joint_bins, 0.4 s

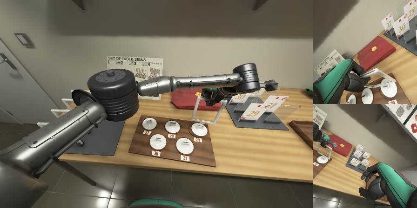R joints 100 121 -50 123 -77 95 -162, 239 -471 454, 1 0 -100, 98 -21 1, 22, tips 15 28 124, 24 65 125, 6 65 125, -10 40 66, -21 39 59. L joints 88 -16 -88 65 46 -89 82, 485 -206 222, 3 6 -100, -100 -4 -4, 0, tips 15 -47 121, 24 -48 125, 6 -47 123, -10 -43 56, -22 -42 50. Torso joints 353. Base. Head 4 41. Camera 98 6 566, 73 6 -68, 8 -100 0

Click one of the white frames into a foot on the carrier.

128 128 128 128 128 128 128 59 128 128 128 128 128 128 128 128 128 128 128 128 128 128 128 127 119 127 114 129 126 123 0 128 128 128 128 128 128 128 128 128 128 128 128 128 128 128 128 128 128 128 128 128
